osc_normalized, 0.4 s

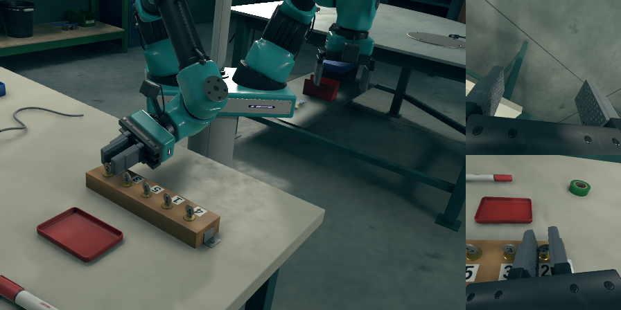R 748 -320 911, 60 -76 -24, -70 -65 30, 16. L 551 169 1007, 0 0 -100, 27 96 0, 94. Camera 1447 -294 1289, -86 23 -45, 20 97 12

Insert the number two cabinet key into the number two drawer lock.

[-0.002, 0.003, -0.013, -0.005, 0.002, -0.006, 0.33, 0.000, 0.000, 0.000, 0.000, 0.000, 0.000, -1.00]
